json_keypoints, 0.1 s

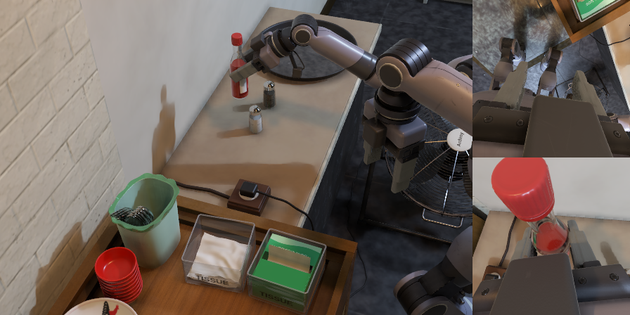R 392 -729 254, 71 -40 -58, -49 -87 0, 46. L 392 -89 466, 0 0 -100, 5 -100 0, 65. Camera 869 479 1194, -25 -67 -69, -92 40 -5
{"right": {"points": [307.3, -681.5, 323.8, 408.5, -700.1, 253.8, 376.4, -757.8, 253.9]}, "left": {"points": [391.9, -89.7, 585.9, 393.9, -131.9, 465.8, 389.6, -47.0, 466.0]}}

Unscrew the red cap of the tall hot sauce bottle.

{"right": {"points": [302.7, -632.8, 340.9, 404.2, -634.8, 270.9, 387.5, -688.8, 271.0]}, "left": {"points": [390.3, -93.3, 579.0, 393.4, -135.5, 458.9, 387.1, -50.7, 459.1]}}
